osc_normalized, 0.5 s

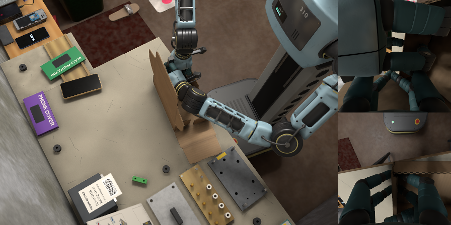R 433 -83 32, 1 -3 -100, -1 100 -3, 3, tips 19 -9 124, 19 10 127, -19 10 127, -19 -8 124. L 499 -84 78, 14 -88 -46, -8 46 -89, 0, tips 19 -4 127, 19 -12 132, -19 -10 133, -19 -2 127. Base. Camera 745 471 1114, -18 -35 -92, -93 35 5

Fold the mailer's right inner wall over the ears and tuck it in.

[0.002, 0.002, -0.001, 0.000, 0.000, 0.000, 0.64, -0.003, -0.131, 0.047, 0.000, 0.238, 0.130, 0.000, 0.231, 0.121, 0.000, -0.215, 0.105, 0.003, 0.006, -0.009, 0.000, 0.000, 0.000, 1.00, 0.001, -0.027, -0.031, 0.000, 0.044, -0.061, 0.000, 0.040, -0.068, 0.000, -0.038, -0.051, 0.000, 0.000, 0.000]
